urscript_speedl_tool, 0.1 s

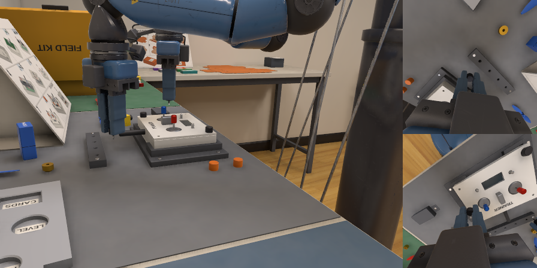R -73 138 752, 0 100 0, 3 0 -100, 14. L -161 168 569, 0 100 0, -83 0 56, 14. Base. Camera 238, 1 30 95, 100 -3 0

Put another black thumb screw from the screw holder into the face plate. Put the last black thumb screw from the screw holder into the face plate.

speedl(in_tool([0.123, -0.032, 0.031, -0.01, 0.01, -1.02]), a=5) # right
rq_move(255) # right
speedl(in_tool([-0.050, -0.080, -0.002, 0.00, 0.01, -1.92]), a=5) # left
rq_move(255) # left
set_base([0.000, 0.000, 0.00])
